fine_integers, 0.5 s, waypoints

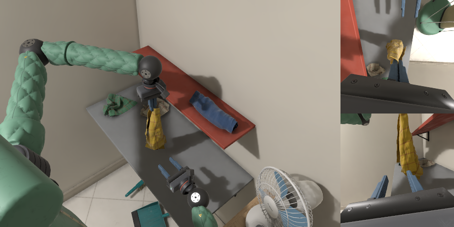R 559 205 172, -7 100 0, 100 7 0, 51. L 599 362 372, 0 0 -100, -99 11 0, 2. Base. Camera 208 -330 1164, 39 57 -72, 82 -57 0
55870,20464,17219,-11609,-12396,-11598,5116,59914,36222,37190,20882,-23425,-31,184,0,0,0

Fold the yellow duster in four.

55468,21348,17241,-11894,-12039,-12051,4516,59910,36222,37198,20900,-23410,-32,10,-3,4,2
